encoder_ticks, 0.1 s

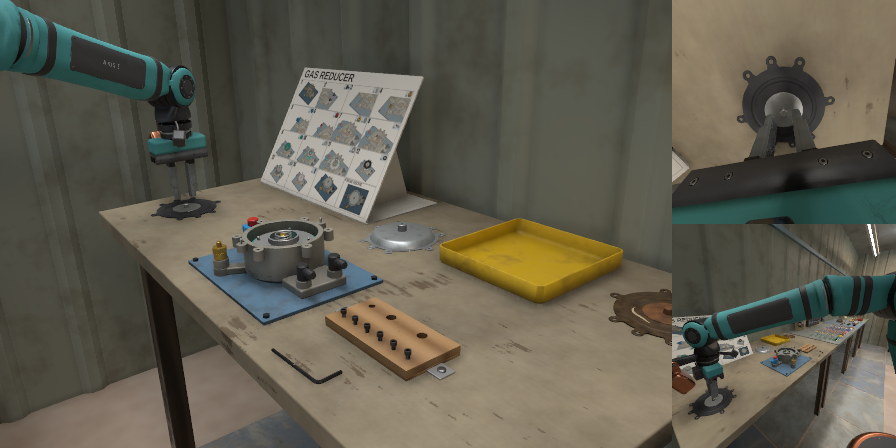R joints -25 20 89 0 72 -55, 756 331 37, 0 0 -100, -98 18 0, 23. Base. Camera 194 -791 383, 62 70 -34, 74 -68 -5
1765,2273,3058,2053,2864,1421,23,0,0,2048

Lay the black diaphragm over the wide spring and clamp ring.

1765,2275,3065,2053,2855,1421,23,0,0,2048
